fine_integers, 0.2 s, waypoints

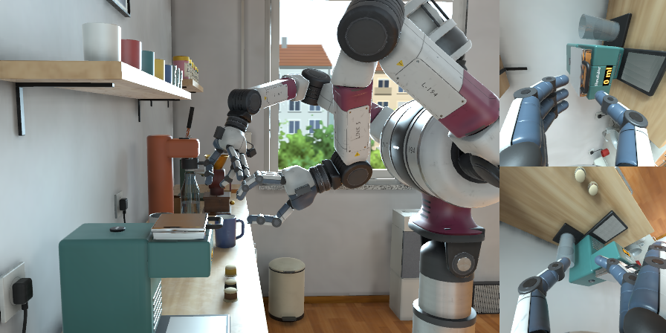R 586 -153 316, 33 32 -89, -70 72 0, 37, tips 0 -28 145, 23 99 132, 0 27 147, -23 103 129. L 509 79 296, 93 -1 -37, -37 0 -93, 41, tips 0 29 145, 23 -30 147, 0 -30 147, -23 -30 147. Camera 547 1019 497, -4 -99 -12, -100 4 0
58605,-15295,31603,-10123,24976,2432,3732,0,-2844,14526,2303,9913,13224,0,2658,14672,-2303,10279,12857,50872,7917,29573,-14769,14855,-10152,4095,0,2859,14511,2303,-2984,14686,0,-3007,14668,-2303,-2995,14700

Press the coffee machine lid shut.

58590,-15282,31611,-10120,24973,2422,3718,0,-2835,14534,2303,10384,12778,0,2647,14679,-2303,10188,12908,49506,7978,32322,-14783,14819,-10080,5531,0,3710,14473,2303,-3552,14690,0,-3637,14640,-2303,-3620,14662
